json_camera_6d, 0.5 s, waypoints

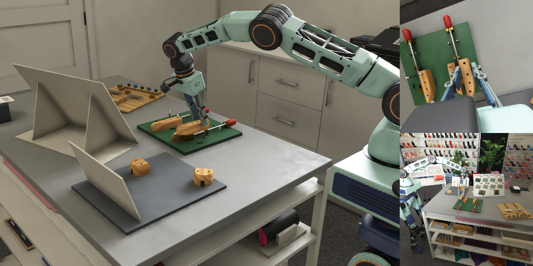R 1 -50 1461, 26 78 57, 64 31 -71, 30. Base. Camera 638, 1 -92 -40
{"arm": {"position": [0.001, -0.050, 1.461], "rotation": [0.727, -0.543, 0.420, 0.637, 0.305, -0.708], "gripper": 0.030}, "base": [0.000, 0.000, 0.000]}

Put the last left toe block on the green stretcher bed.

{"arm": {"position": [0.000, -0.045, 1.464], "rotation": [0.727, -0.543, 0.421, 0.637, 0.305, -0.708], "gripper": 0.021}, "base": [0.000, 0.000, 0.000]}
